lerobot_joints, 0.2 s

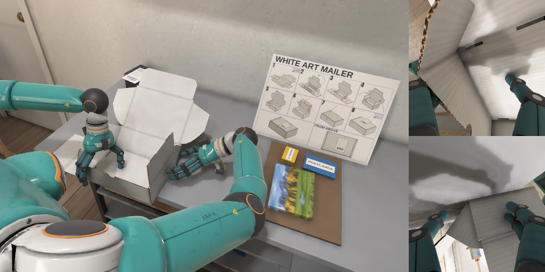R joints 55 38 -42 53 -65 84 8, 503 -131 837, -22 79 -57, -97 -12 21, 103, tips 0 -61 145, 12 60 147, -12 59 147. L joints 67 37 -66 97 -98 91 46, 378 70 830, -22 -5 -98, 89 -42 -18, 105, tips 0 61 145, 12 -61 147, -12 -60 147. Torso joints 485. Base. Camera -47 -401 1503, 71 24 -67, 37 -93 5
{"right_j1.pos": 55.2, "right_j2.pos": 38.0, "right_j3.pos": -42.0, "right_j4.pos": 53.0, "right_j5.pos": -65.3, "right_j6.pos": 83.7, "right_j7.pos": 8.3, "right_grip.pos": 82, "right_thumb_x.pos": 0.0, "right_thumb_y.pos": -61.1, "right_thumb_z.pos": 145.5, "right_index_x.pos": 11.5, "right_index_y.pos": 59.9, "right_index_z.pos": 146.6, "right_middle_x.pos": -11.5, "right_middle_y.pos": 58.8, "right_middle_z.pos": 147.1, "left_j1.pos": 67.5, "left_j2.pos": 37.1, "left_j3.pos": -65.6, "left_j4.pos": 97.1, "left_j5.pos": -98.3, "left_j6.pos": 90.7, "left_j7.pos": 46.1, "left_grip.pos": 83, "left_thumb_x.pos": 0.0, "left_thumb_y.pos": 61.4, "left_thumb_z.pos": 145.4, "left_index_x.pos": 11.5, "left_index_y.pos": -61.3, "left_index_z.pos": 146.6, "left_middle_x.pos": -11.5, "left_middle_y.pos": -60.5, "left_middle_z.pos": 146.7, "t1.pos": 484.8, "forward.pos": 0.0, "left.pos": 0.0, "turn_left.pos": 0.0}

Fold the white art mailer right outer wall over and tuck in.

{"right_j1.pos": 59.2, "right_j2.pos": 34.3, "right_j3.pos": -43.4, "right_j4.pos": 45.0, "right_j5.pos": -65.9, "right_j6.pos": 88.3, "right_j7.pos": 0.7, "right_grip.pos": 81, "right_thumb_x.pos": 0.0, "right_thumb_y.pos": -61.0, "right_thumb_z.pos": 145.5, "right_index_x.pos": 11.5, "right_index_y.pos": 60.3, "right_index_z.pos": 146.5, "right_middle_x.pos": -11.5, "right_middle_y.pos": 55.8, "right_middle_z.pos": 147.1, "left_j1.pos": 67.5, "left_j2.pos": 35.7, "left_j3.pos": -66.3, "left_j4.pos": 94.3, "left_j5.pos": -96.8, "left_j6.pos": 91.7, "left_j7.pos": 44.3, "left_grip.pos": 84, "left_thumb_x.pos": 0.0, "left_thumb_y.pos": 62.0, "left_thumb_z.pos": 146.0, "left_index_x.pos": 11.5, "left_index_y.pos": -60.9, "left_index_z.pos": 146.7, "left_middle_x.pos": -11.5, "left_middle_y.pos": -59.8, "left_middle_z.pos": 146.4, "t1.pos": 483.9, "forward.pos": 0.0, "left.pos": 0.1, "turn_left.pos": 0.0}
